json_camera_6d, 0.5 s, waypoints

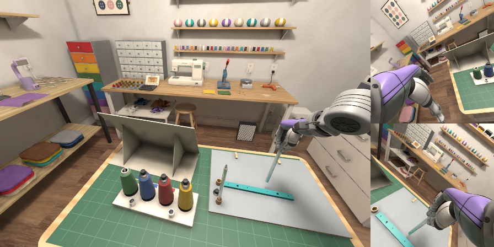R 320 81 486, 2 83 56, 4 -56 83, 1, tips 15 40 124, 24 57 125, 6 56 125, -10 43 55. L -443 30 200, 0 84 54, 15 53 -83, 82, tips 15 3 124, 24 -94 126, 6 -94 125, -10 -40 66. Base. Camera 560, 0 -84 -54
{"right": {"position": [0.320, 0.081, 0.486], "rotation": [-0.999, -0.008, 0.042, 0.040, -0.560, 0.827], "gripper": 0.001, "thumb": [0.015, 0.040, 0.124], "index": [0.024, 0.057, 0.125], "middle": [0.006, 0.056, 0.125], "ring": [-0.010, 0.043, 0.055]}, "left": {"position": [-0.443, 0.030, 0.200], "rotation": [0.989, -0.081, 0.126, 0.150, 0.532, -0.833], "gripper": 0.082, "thumb": [0.015, 0.003, 0.124], "index": [0.024, -0.094, 0.126], "middle": [0.006, -0.094, 0.125], "ring": [-0.010, -0.040, 0.066]}, "base": [0.000, 0.000, 0.000]}

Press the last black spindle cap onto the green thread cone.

{"right": {"position": [0.320, 0.080, 0.486], "rotation": [-0.999, -0.008, 0.045, 0.041, -0.561, 0.827], "gripper": 0.000, "thumb": [0.016, 0.051, 0.120], "index": [0.022, 0.049, 0.122], "middle": [0.005, 0.050, 0.122], "ring": [-0.010, 0.043, 0.055]}, "left": {"position": [-0.340, 0.054, 0.268], "rotation": [0.998, 0.031, -0.058, -0.066, 0.535, -0.843], "gripper": 0.047, "thumb": [0.015, -0.013, 0.125], "index": [0.024, -0.074, 0.126], "middle": [0.006, -0.071, 0.125], "ring": [-0.010, -0.040, 0.065]}, "base": [0.000, 0.000, 0.000]}
